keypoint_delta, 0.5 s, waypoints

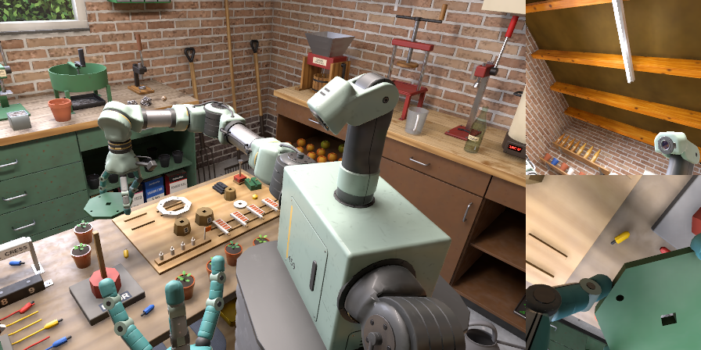R -368 597 934, -1 100 0, -67 -1 -74, 90, tips 0 -10 146, 65 36 148, -65 36 148. L -98 338 340, -20 -82 53, 29 -57 -77, 142, tips 0 82 147, 71 -41 147, -71 -41 147. Base. Camera 813, 2 48 88, 100 -5 0

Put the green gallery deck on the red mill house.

R481469386436500511570500484t500505498i483495503m517495503 L500500500 B500500500
